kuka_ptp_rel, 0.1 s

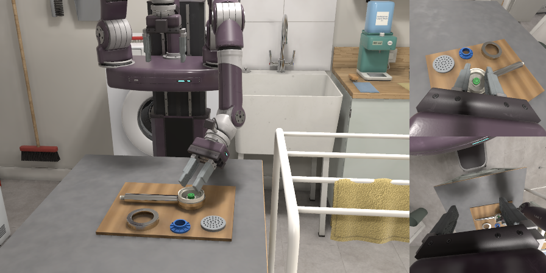R joints -46 10 -5 120 0 55 46, 284 40 336, 0 0 -100, 0 100 0, 94. L joints 9 35 63 63 131 43 17, 577 152 75, 72 -41 -56, -49 -87 1, 34. Torso joints 833. Base. Camera 1508 302 574, -92 -11 -37, -11 99 -1

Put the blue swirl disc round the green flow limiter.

R: PTP_REL {A1 0.07, A2 0.09, A3 0.00, A4 -0.08, A5 0.02, A6 0.01, A7 -0.08}
L: PTP_REL {A1 -1.20, A2 3.45, A3 -6.04, A4 -0.98, A5 -5.48, A6 -5.21, A7 6.84}
L: GRIP(37.6)
